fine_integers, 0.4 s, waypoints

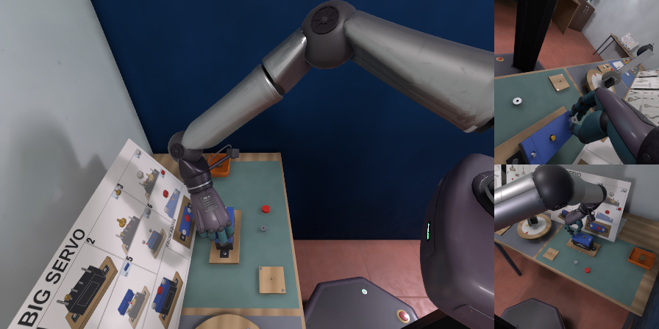R 502 191 91, 0 0 -100, -91 41 0, 8, tips 14 34 124, 24 57 125, 5 58 125, -10 41 58, -21 41 53. Base. Camera 257 384 616, 46 -57 -69, -79 -61 -3
50243,19135,9082,17042,-26355,-25,837,1401,3403,12365,2437,5711,12542,534,5771,12451,-973,4121,5781,-2143,4061,5264,0,0,0

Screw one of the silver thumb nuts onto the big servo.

50283,19147,9101,1570,-31374,-215,0,1791,4996,11866,2195,4731,12189,632,5129,12238,-973,4221,5581,-2143,4161,5064,-46,-11,2
